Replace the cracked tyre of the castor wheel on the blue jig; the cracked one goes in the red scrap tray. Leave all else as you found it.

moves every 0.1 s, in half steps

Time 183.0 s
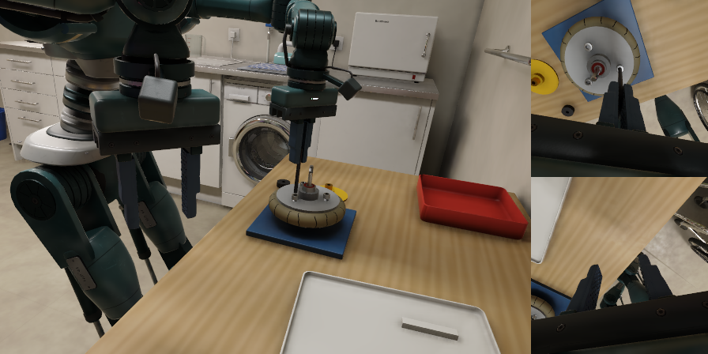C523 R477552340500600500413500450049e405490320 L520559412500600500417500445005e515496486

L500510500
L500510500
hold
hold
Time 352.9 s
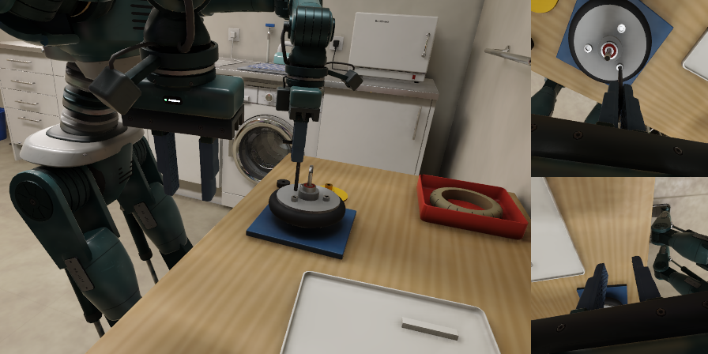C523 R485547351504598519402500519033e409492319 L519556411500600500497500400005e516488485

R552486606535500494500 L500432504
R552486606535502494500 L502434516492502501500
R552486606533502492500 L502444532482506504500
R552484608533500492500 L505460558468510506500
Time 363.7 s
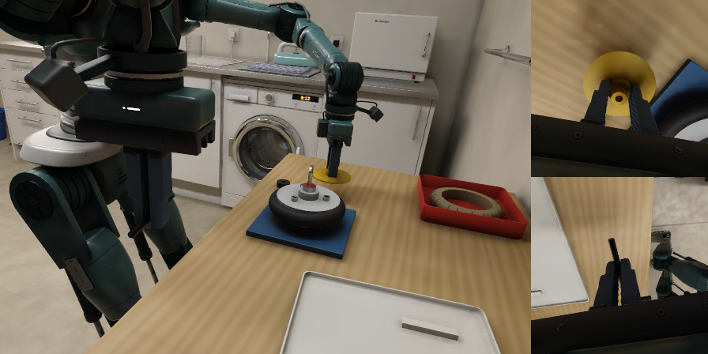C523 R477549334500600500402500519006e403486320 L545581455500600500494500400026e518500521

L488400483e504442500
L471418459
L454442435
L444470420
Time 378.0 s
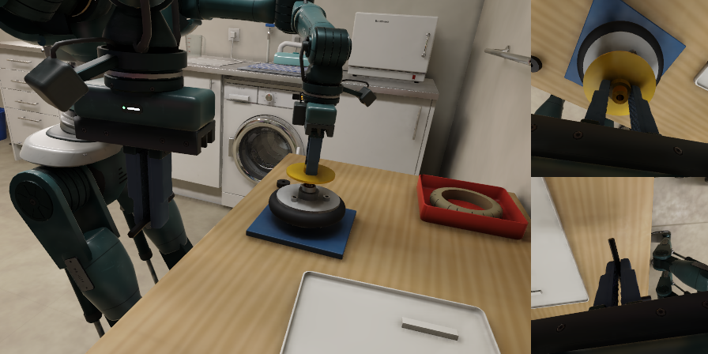C523 R477549334500600500402500519006e403486320 L527565417498600503494503400025e517496488

L500500498506500503500
hold
hold
L500500500496500499500
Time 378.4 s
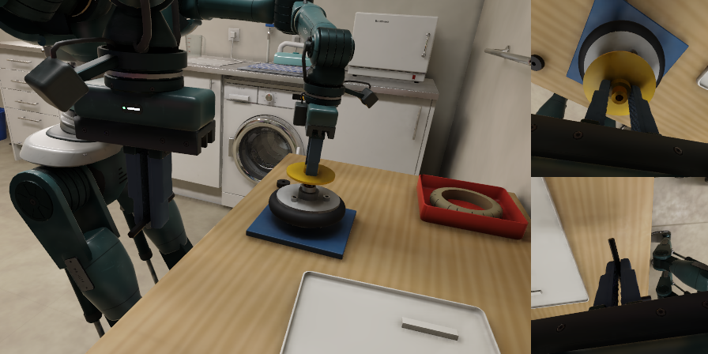C523 R477549334500600500402500519006e403486320 L527565417497600505494505400025e516496486

L500500500494500497500
L500500502494500497500
L500500502494500497500
hold
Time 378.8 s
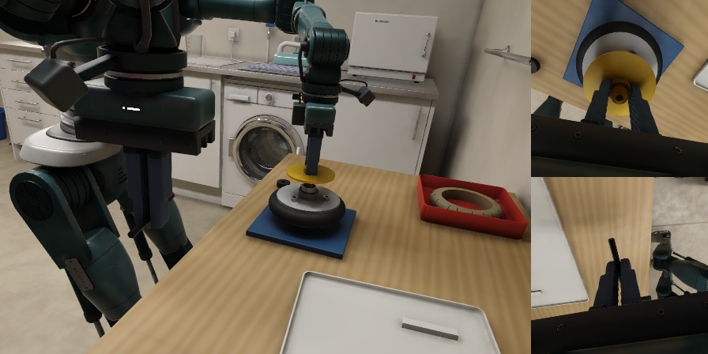C523 R477549334500600500402500519006e403486320 L527565417500600500494500400025e517496489

hold
L500502500
L500506498
L500510498
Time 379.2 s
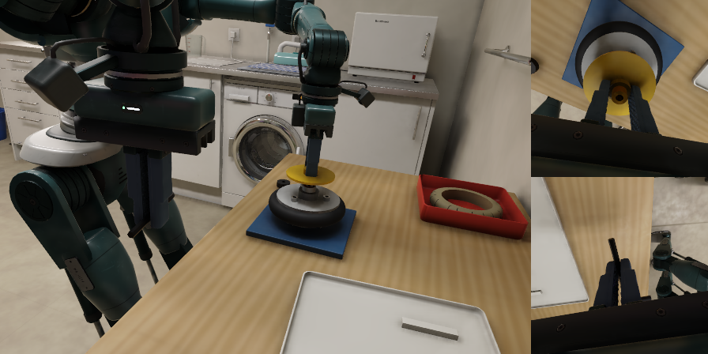C523 R477549334500600500402500519006e403486320 L527566417500600500494500400025e517496489

L500510500
L500508500
L500508500
L500508500
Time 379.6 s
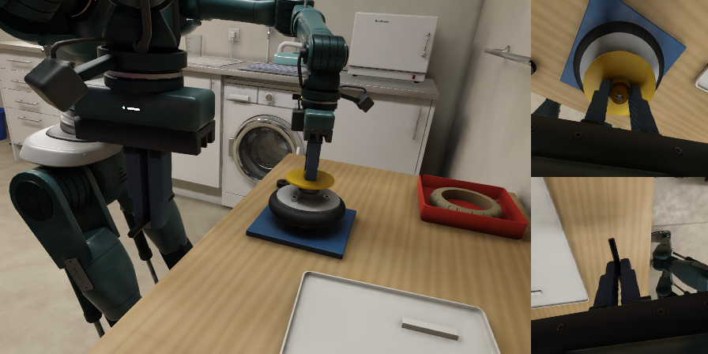C523 R477549334500600500402500519006e403486320 L527568417500600500494500400025e517497489

L500508500
L500510500
L500510500
L500510500
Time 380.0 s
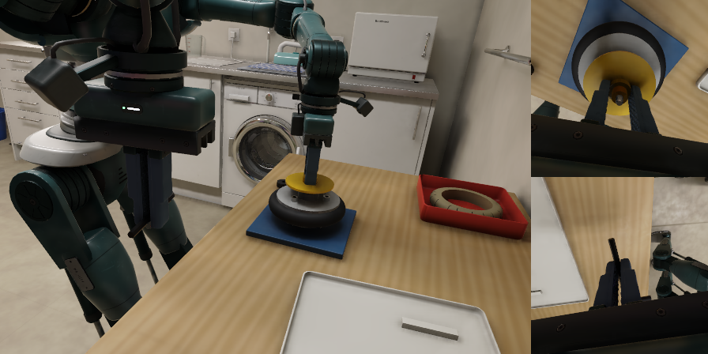C523 R477549334500600500402500519006e403486320 L527570417500600500494500400025e517498489

L500508500
hold
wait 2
L500500500500500500519
hold
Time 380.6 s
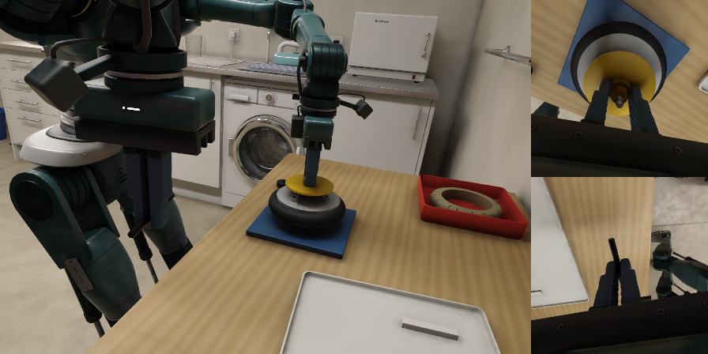C523 R477549334500600500402500519006e403486320 L527571417500600500494500400029e517499489

hold
hold
hold
hold
L500490500
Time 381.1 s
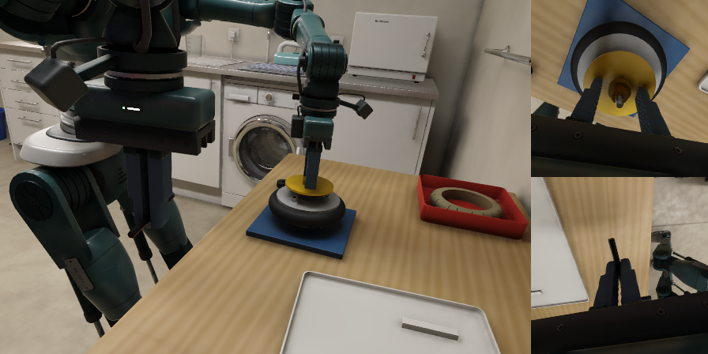C523 R477549334500600500402500519006e403486320 L527571417500600500494500400044e517499489

L500468500
L499448504500494500500
L498438512502480500500e506458515
Re500506500 L497448521502458500500e507460521
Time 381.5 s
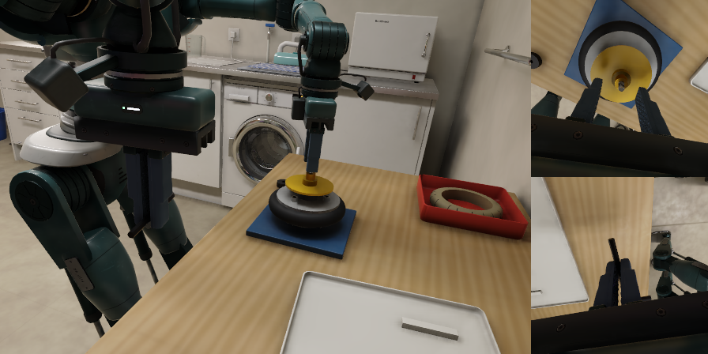C523 R477549334500600500402500519006e403486320 L527563417500600500498500400044e517493491

L496476529500434500500
L492496535500420502500
L493502539500414502500
L493504539502414500500
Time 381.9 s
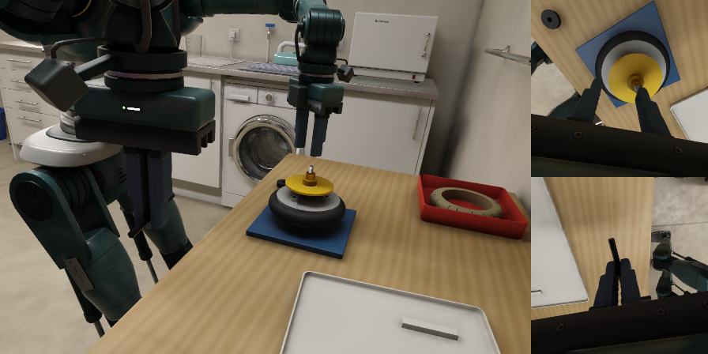C523 R477549334500600500402500519006e403487320 L525558425500600500554500416044e519490498

L493506539502414500500
L493506539500412500500
L493504539500412502500
L493504539500414502500
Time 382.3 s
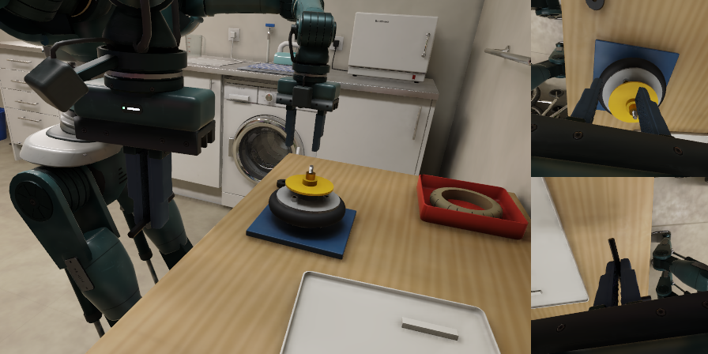C523 R477549334500600500402500519006e403487320 L524559434500600500594500466044e519489507

L493504539502414500500
L493504539502414500500e498490534
L493504537500414502500e497488537
L493504539500412502500e497494537
